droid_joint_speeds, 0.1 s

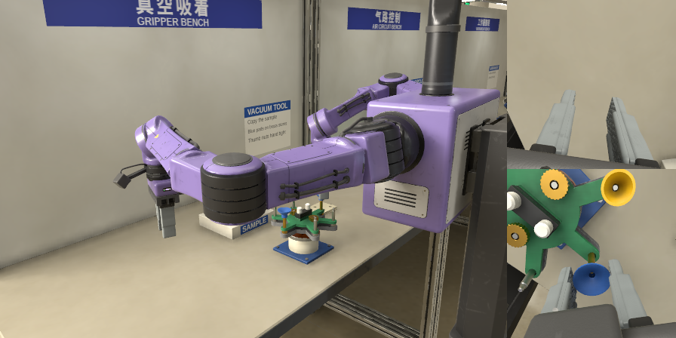R joints 102 36 74 122 -59 -92 61, 380 -73 157, 0 0 -100, 77 -63 0, 37. L joints 78 80 104 102 -54 -114 -55, 469 428 197, 0 0 -100, 91 -41 0, 35. Torso joints 832. Base. Camera -254 926 585, 64 -71 -29, -75 -67 -3

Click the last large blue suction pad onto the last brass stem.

[-0.05, -0.02, -0.04, -0.07, -0.06, 0.06, -0.06, 1.00, 0.00, -0.06, -0.01, -0.07, 0.00, -0.01, -0.01, 0.63, -0.001, 0.000, 0.000, 0.00]
